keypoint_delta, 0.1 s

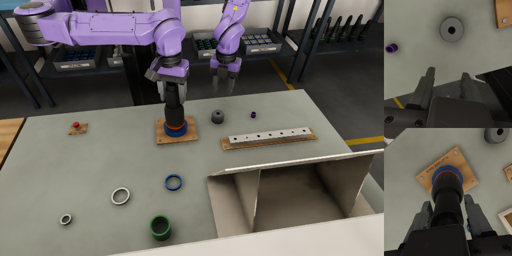R -66 448 561, 0 100 0, 96 0 -28, 52. L 104 509 677, 0 100 0, -93 0 36, 42. Base. Camera 601, -1 72 69, 100 2 0

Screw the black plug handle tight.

R500500500500500462501500538 L500500500 B500500500
